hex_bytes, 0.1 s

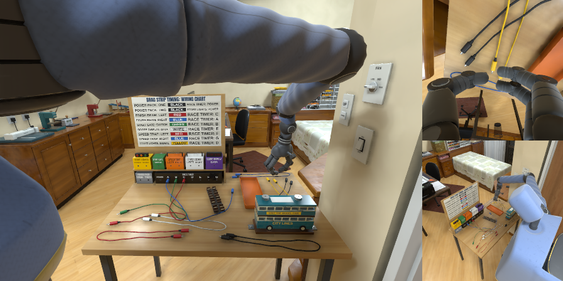R 340 492 933, -6 99 16, -95 -1 -30, 14, tips 0 -19 159, 15 17 160, -15 17 160. Base. Camera 556, -1 31 95, 100 2 0

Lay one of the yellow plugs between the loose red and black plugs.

8007FB7FD7F28077FEE8B800800800800800800800800800800800800
